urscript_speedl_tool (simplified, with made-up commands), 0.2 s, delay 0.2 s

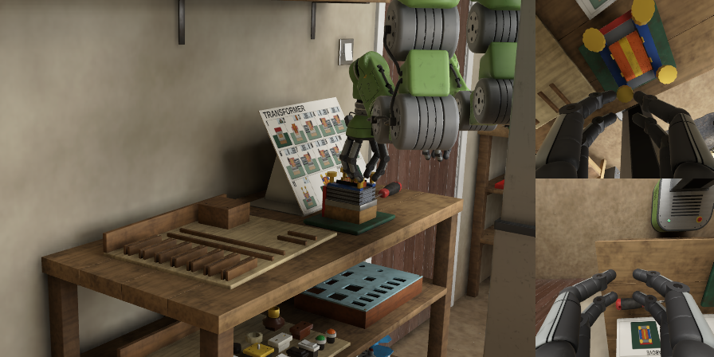R 488 401 2097, 0 100 0, -59 0 -81, 22, tips 18 -19 147, 18 19 147, -18 19 147, -18 -19 146. L 243 397 1797, 0 100 0, 91 0 41, 23, tips 18 19 147, 18 -20 146, -18 -20 146, -18 20 147. Base. Camera 536, 0 22 97, 100 -2 0

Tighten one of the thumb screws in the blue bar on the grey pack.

right: speedl(in_tool([0.000, 0.000, 0.000, 0.00, 0.00, 0.00]), a=5)
right: rq_move(209)
right: set_thumb([0.000, 0.000, 0.000])
right: set_index([0.000, 0.000, 0.000])
right: set_middle([0.000, 0.000, 0.000])
right: set_ring([0.000, 0.000, 0.000])
left: speedl(in_tool([0.000, 0.000, 0.000, 0.00, 0.00, 0.00]), a=5)
left: rq_move(225)
left: set_thumb([0.000, -0.023, 0.000])
left: set_index([0.000, 0.025, 0.000])
left: set_middle([0.000, 0.027, -0.003])
left: set_ring([0.000, -0.022, -0.001])
set_base([0.000, 0.000, 0.00])
